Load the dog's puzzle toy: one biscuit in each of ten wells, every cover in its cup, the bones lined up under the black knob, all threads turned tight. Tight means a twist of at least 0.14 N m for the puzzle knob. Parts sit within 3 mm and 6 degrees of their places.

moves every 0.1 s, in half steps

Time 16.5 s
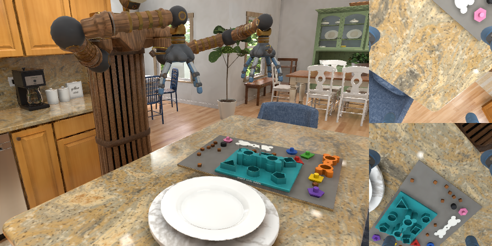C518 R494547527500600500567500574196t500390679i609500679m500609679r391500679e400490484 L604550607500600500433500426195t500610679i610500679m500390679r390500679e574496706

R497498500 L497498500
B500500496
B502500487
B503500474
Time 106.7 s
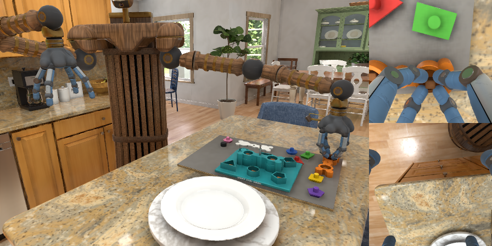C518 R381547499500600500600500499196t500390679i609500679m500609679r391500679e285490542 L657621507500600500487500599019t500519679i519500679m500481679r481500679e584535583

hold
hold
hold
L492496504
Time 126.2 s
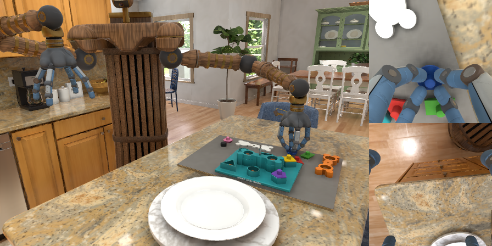C518 R381547499500600500600500499196t500390679i609500679m500609679r391500679e285490542 L626624534500600500519500598023t500521679i522500679m500478679r479500679e590533632

Lt500495500i495500500m500504500r505500500
Lt500495500i495500500m500504500r505500500
Lt500495500i495500500m500504500r505500500
Lt500499500i499500500m500505500r501500500
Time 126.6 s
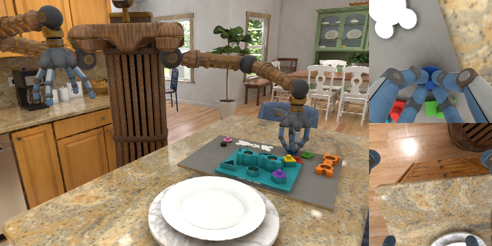C518 R381547499500600500600500499196t500390679i609500679m500609679r391500679e285490542 L626624534500600500519500598014t500516680i517500680m500482679r483500680e590533632

Lt500497498i496500498m500503498r504500498
L498496502t500493496i491500494m500508495r510500494
L496480502t500489494i485500492m500513492r515500491
L492458496t500489494i485500492m500514492r516500491
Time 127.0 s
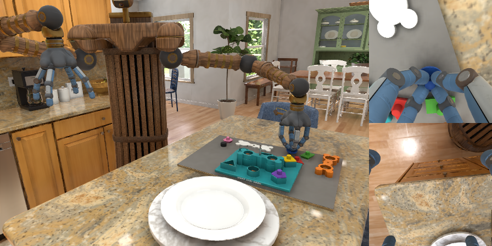C518 R381547498500600500600500499196t500390679i609500679m500609679r391500679e285490542 L626621534500600500519500598012t500515679i516500679m501483678r484500679e590533632

L473438481500508500500t500490494
L455430464500514500500i486500492r515500492e505466468
L442430452500518500500e506464454
L436438444500520500500m499514492e504474448
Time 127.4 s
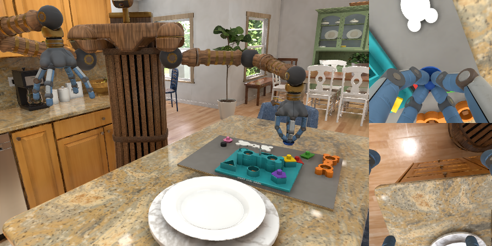C518 R381547499500600500600500499196t500390679i609500679m500609679r391500679e285491542 L618609527500600500528500596012t500515678i516500678m501483678r485500679e591525629

Re512498490 L432444440500522500500e504478440
L430450440500524500500e504476436
L428454440500524500500
L426456436500524502500
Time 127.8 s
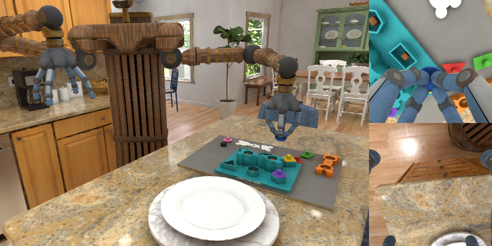C518 R381547498500600500600500499196t500390679i609500679m500609679r391500679e285490542 L601596511501600500546500589012t500515678i516500678m500483678r485500679e591519618

L424464437500524502500
L422470435498524500500e493492424
L422476435500524500500e489490416
L420484435500526500500e487500414
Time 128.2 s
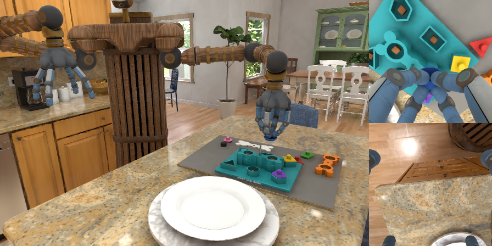C518 R381547499500600500600500499196t500390679i609500679m500609679r391500679e285490542 L584591496500600500562500579012t500515678i516500678m500483678r485500679e590516604

L420500433500526502500e483510411
L424516435498524502500e481518415
L432544444498520500500e481536423
L446562456498514500500e482540433
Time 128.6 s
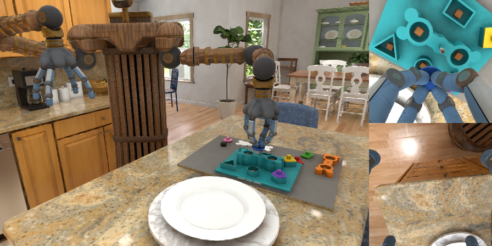C518 R381547498500600500600500499196t500390679i609500679m500609679r391500679e285490542 L569597482500600500574500567012t500515678i516500678m500483678r485500679e587518588

L465572473
L482568489498502500500
L492550498
L498534504
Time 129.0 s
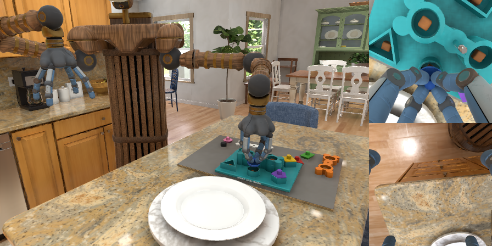C518 R381547498500600500600500499196t500390679i609500679m500609679r391500679e285490542 L565611479499600500575500566012t500515678i516500678m500483678r485500679e585527583

L498516504
Lt500491495r515501491
hold
hold
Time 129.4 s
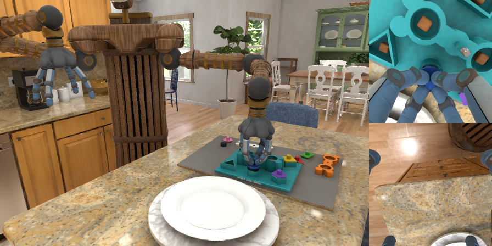C518 R381547498500600500600500499196t500390679i609500679m500609679r391500679e285491542 L565612479500600500575501566012t500515679i516500678m500483678r485500679e585528583

L498502502
L500506504
L498510504
L498512502
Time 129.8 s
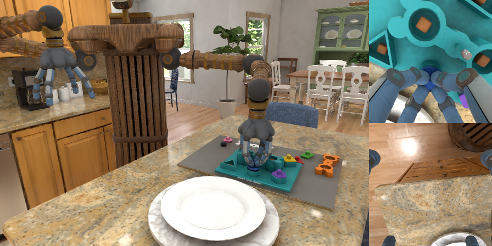C518 R381547499500600500600500499196t500390679i609500679m500609679r391500679e285491542 L566614480500600500575501566012t500515679i516500678m500483678r485500679e585529583

L498510502
L498508502
hold
hold
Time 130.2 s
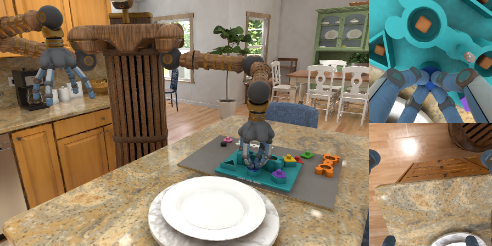C518 R381547498500600500600500499196t500390679i609500679m500609679r391500679e285491542 L566616480499600500575501566012t500515679i516500678m500483678r485500679e585531583

hold
Lt500495497i493500496m500507496r507501496
Lt500499500i499500500m500501500r501500500
Lt500501500i501500500m500499500r499500500
Lt500502500i502500500m500498500r499500500
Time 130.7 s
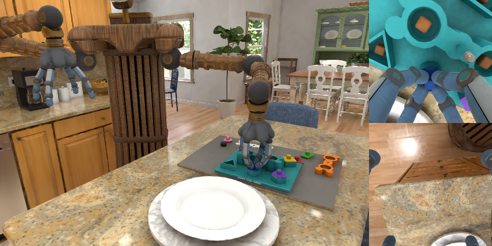C518 R381547498500600500600500499196t500390679i609500679m500609679r391500679e285491542 L566616480500600500575501566015t500516679i518500679m500482679r483500679e585531583

Lt500502499i502500499m500498499r498500499
Lt500503499i503500499m500498499r498500499
Lt500503500i503500500m500497500r497500500
Lt500503500m500498500r497500500
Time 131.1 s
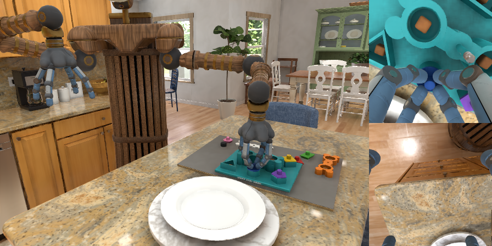C518 R381547498500600500600500499196t500390679i609500679m500609679r391500679e285491542 L566616480500600500575501566021t500520678i520500678m500479678r480500679e585531583

L498486502t500504501i503500501m500497501r495500501
L498464502i503500500r496500500
L506438508500504500500e500470494
L521416517500508500500t500501500e504458506
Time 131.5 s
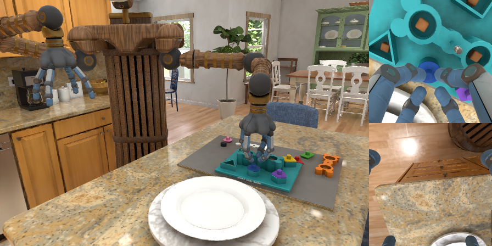C518 R381547498500600500600500499196t500390679i609500679m500609679r391500679e285491542 L567606480500600500577500564026t500523679i523500678m500477679r476500679e585527584

L543418529500516500500e507460516
L565440540500526500500
L584466549500534500500
L592490553500536500500e509500536
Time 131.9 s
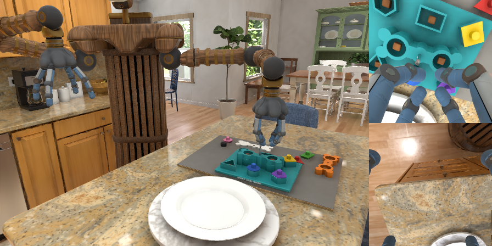C518 R381547499500600500600500499196t500390679i609500679m500609679r391500679e285491542 L583595489499600499588501547027t500523679i524500678m500477679r476500679e588520594

L594504553502536500500
L590514553500536500500
L588522551500536500500e505518528
L590530551500536498500
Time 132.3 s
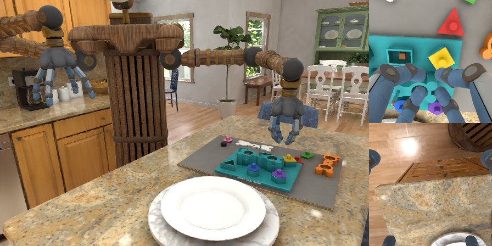C518 R381547499500600500600500499196t500390679i609500679m500609679r391500679e285491542 L603599500499600500598501521027t500523679i524500678m500477679r476500679e590521604

L586534549500536498500
L580542547500534498500
L565542540500524498500e498526506
L545538528500512498500e498520496
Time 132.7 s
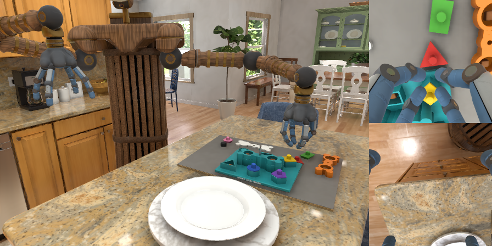C518 R381547498500600500600500499196t500390679i609500679m500609679r391500679e285490542 L620609509499600500600501500027t500524679i524500678m500477679r476500679e591527610

L523526517500506498500
L506510508
hold
hold
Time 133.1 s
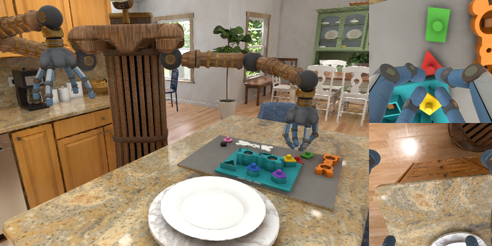C518 R381547498500600500600500499196t500390679i609500679m500609679r391500679e285491542 L622611510499600500600501498027t500524679i524500678m500477679r476500679e591528611

hold
L496526502
L496554502t500498500i498500500m500501500r502500500
L496556502t500497499i497500499m500504499r504500499
